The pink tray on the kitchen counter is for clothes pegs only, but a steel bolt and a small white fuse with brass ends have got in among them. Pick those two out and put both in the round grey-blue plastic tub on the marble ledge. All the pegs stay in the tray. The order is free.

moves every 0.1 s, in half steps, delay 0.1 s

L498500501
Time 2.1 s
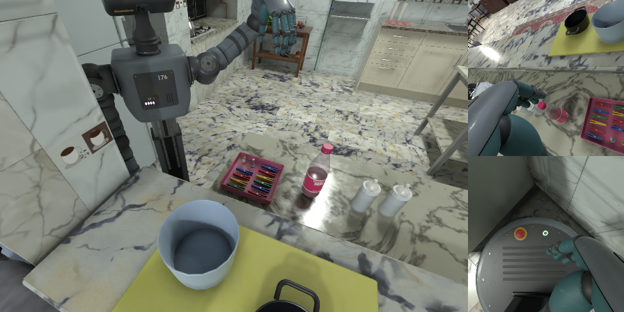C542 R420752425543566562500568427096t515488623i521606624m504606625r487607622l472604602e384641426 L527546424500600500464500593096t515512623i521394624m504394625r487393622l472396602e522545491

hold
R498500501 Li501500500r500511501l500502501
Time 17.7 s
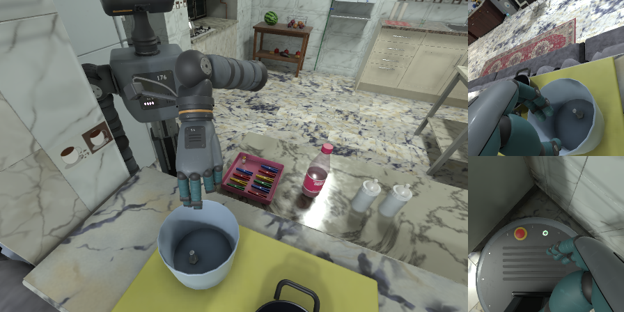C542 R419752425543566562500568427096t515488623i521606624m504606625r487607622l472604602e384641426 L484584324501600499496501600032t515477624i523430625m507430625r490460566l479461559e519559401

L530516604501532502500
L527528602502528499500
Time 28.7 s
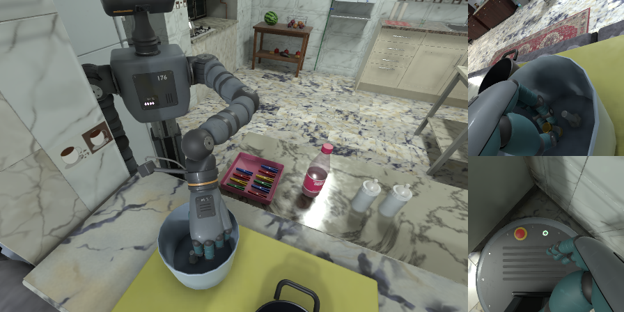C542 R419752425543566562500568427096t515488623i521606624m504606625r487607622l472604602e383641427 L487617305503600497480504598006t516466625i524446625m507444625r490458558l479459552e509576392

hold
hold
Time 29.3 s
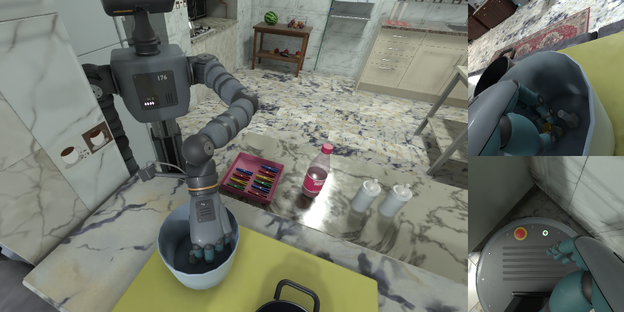C542 R419752425543566562500568427096t515488623i521606624m504606625r487607622l472604602e383641427 L486618305503600496480504598006t515467625i524446625m506444626r490458558l478459553e509577392

Lt500501500i500499500m501499500l500500499
Lt500502500i500498500m500498500
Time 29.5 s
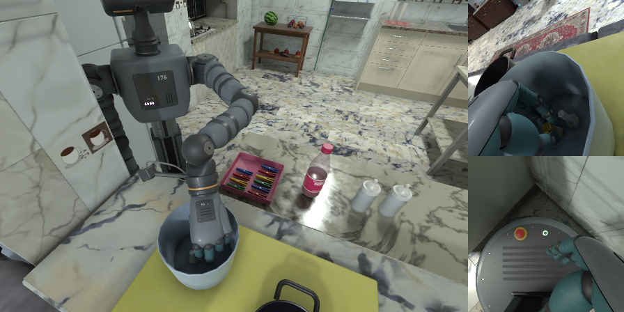C542 R419752425543566562500568427096t515488623i521606624m504606625r487607622l472604602e383641427 L486618305503600496480504598008t515468625i524445626m507443626r490458558l478459552e509577392

Lt500502500i500497500m500497500
Lt500506500i500492500m500493500r500500501l500500501
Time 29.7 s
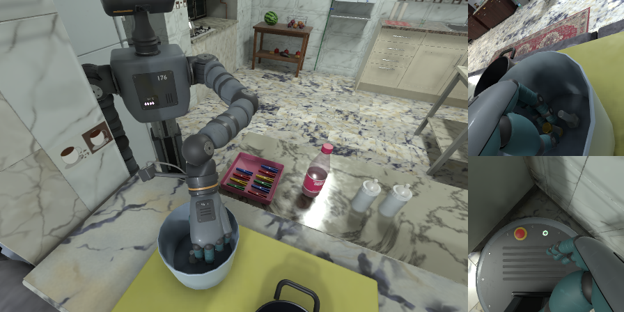C542 R419752425543566562500568427096t515488623i521606624m504606625r487607622l472604602e383641427 L486618305503600496480504598011t515469625i524444626m507442626r490458558l478459552e509577392

Lt500510500i500487500m500489500r500500502l501501504
Lt500512500i500485500m500487500l500501503
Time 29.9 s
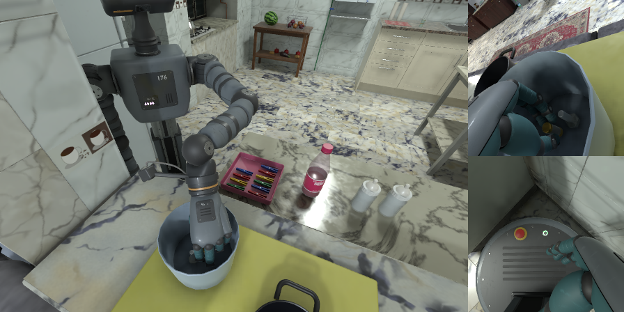C542 R419752425543566562500568427096t515488623i521606624m504606625r487607622l472604602e383641427 L486618305503600496480504598021t515473625i524438625m507436626r490458559l478459553e509577392

Lt500507500r500503504
Lr500503504l501502503
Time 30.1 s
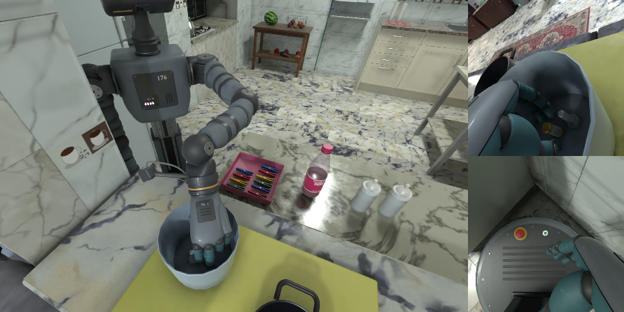C542 R419752425543566562500568427096t515488623i521606624m504606625r487607622l472604602e383641427 L486618305503600496480504598036t515480625i524429626m507428626r490459560l478460555e509577392

hold
Lr500500502l501501503
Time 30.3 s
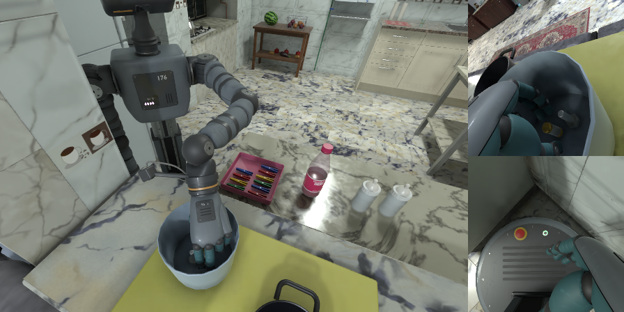C542 R419752425543566562500568427096t515488623i521606624m504606625r487607622l472604602e383641427 L486618305503600496480504598038t515480625i524427626m507427626r490461563l479462557e509577392

Lr500499501
Lr500499501
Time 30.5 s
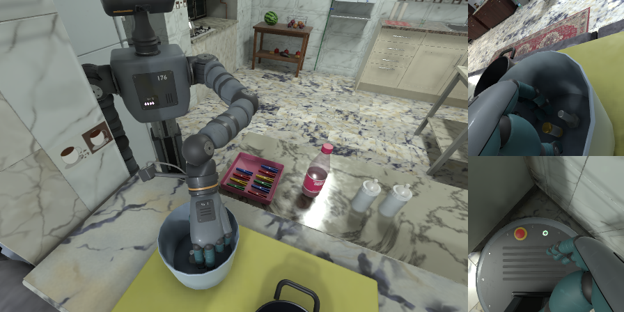C542 R419752425543566562500568427096t515488623i521606624m504606625r487607622l472604602e383641427 L486618305503600496480504598038t515480625i524427626m507427626r490461564l479462558e509577392

Lr500499501l500500501
Lr500499501
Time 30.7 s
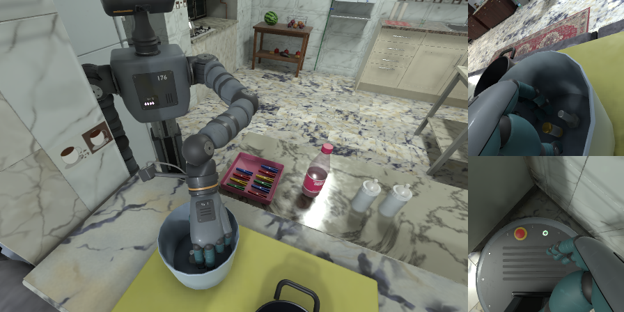C542 R419752425543566562500568427096t515488623i521606624m504606625r487607622l472604602e383641427 L486618305503600496480504598038t515480625i524427626m507427626r490460565l479461559e509577392

Lr500499501
Ll500499501
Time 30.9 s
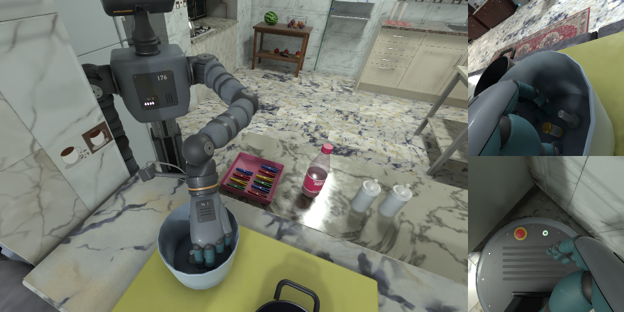C542 R419752425543566562500568427096t515488623i521606624m504606625r487607622l472604602e383641427 L486618305503600496480504598038t515480625i524427626m507427626r490460565l479462559e509577392

L499496503
L500492504
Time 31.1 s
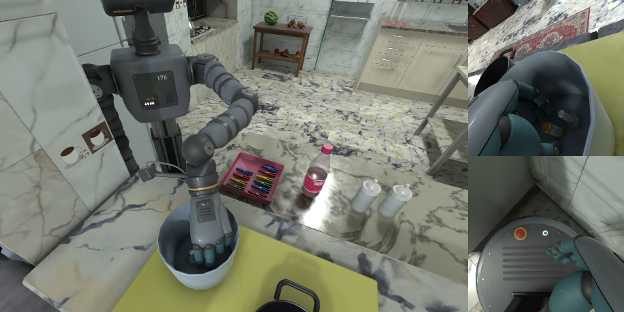C542 R419752425543566562500568427096t515488623i521606624m504606625r487607622l472604602e383641427 L486618305503600496480504598038t515480625i524427626m507427626r490460566l479461560e509577392

L499476507
L500456511
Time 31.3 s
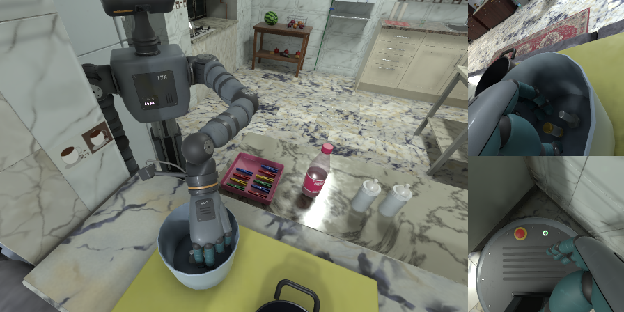C542 R419752425543566562500568427096t515488623i521606624m504606625r487607622l472604602e383641427 L486616305503600496480504598038t515480625i524427626m507427626r490460566l479461560e509576392

L500436515
L499424520
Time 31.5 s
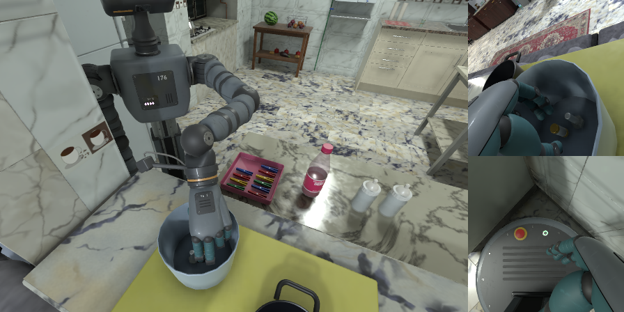C542 R419752425543566562500568427096t515488623i521606624m504606625r487607622l472604602e383641427 L486609307503600496480504598038t515480625i524427626m507427626r490460566l479461560e510573393

L498410527
L497404536
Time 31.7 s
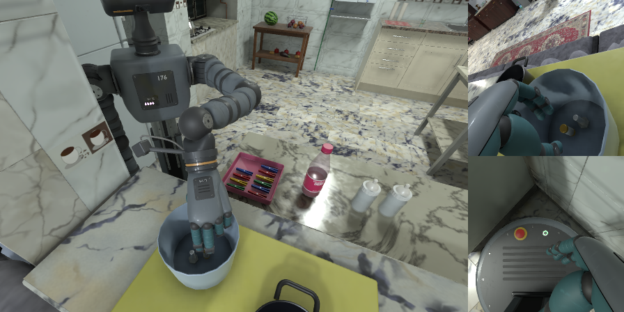C542 R419752425543566562500568427096t515488623i521606624m504606625r487607622l472604602e383641427 L486599309503600496480504598038t515480625i524427626m507427626r490460566l479461560e510568394

L497412555e522454523
L494428576
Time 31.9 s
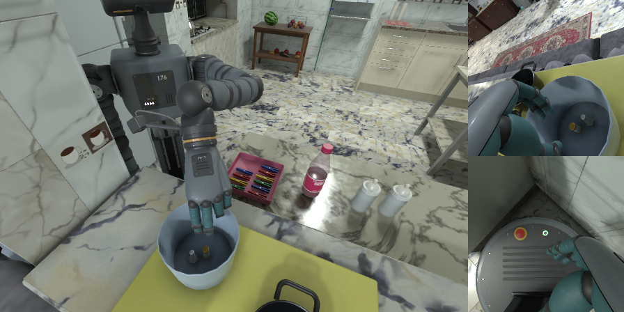C542 R419752425543566562500568427096t515488623i521606624m504606625r487607622l472604602e383641427 L486589315503600496480505598038t515480625i524427626m507427626r490460566l479461560e513563396

L494450585
L494470585
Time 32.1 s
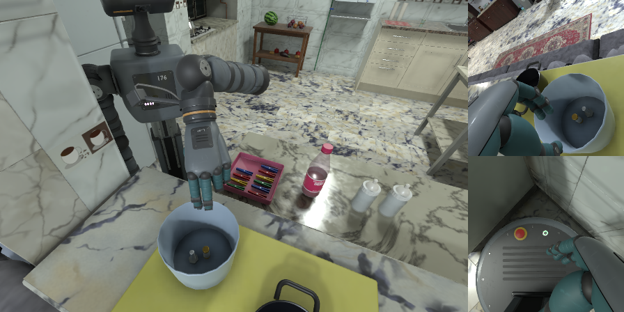C542 R419752425543566562500568427096t515488623i521606624m504606625r487607622l472604602e383641427 L485583324503600496480505598038t515480625i524427626m507427626r490460566l479461560e518561400

L496482575
L496486564
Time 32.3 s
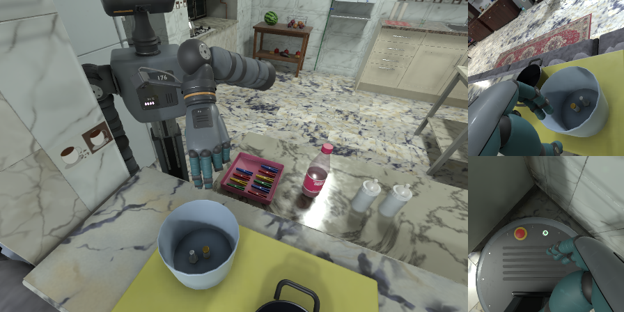C542 R419752425543566562500568427096t515488623i521606624m504606625r487607622l472604602e383641427 L485581332503600496480505598038t515480625i524427626m507427626r490460566l479461560e522560404

L495488550
L495492536
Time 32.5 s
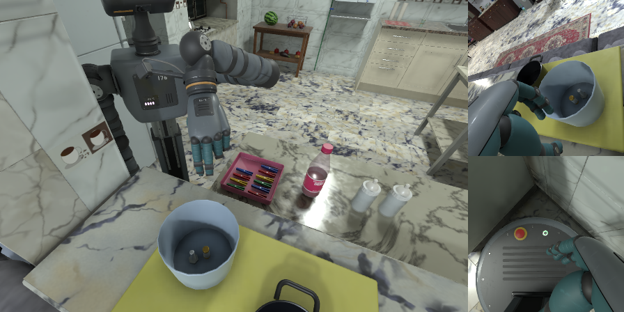C542 R419752425543566562500568427096t515488623i521606624m504606625r487607622l472604602e383641427 L485580338503600496480505598038t515480625i524427626m507427626r490460566l479461560e524560406

L498496520
hold
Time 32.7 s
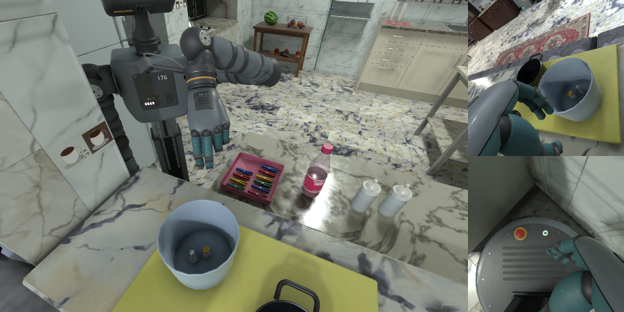C542 R419752425543566562500568427096t515488623i521606624m504606625r487607622l472604602e383641427 L485579340503600496480505598038t515480625i524427626m507427626r490460566l479461560e525560407

L499500503
hold
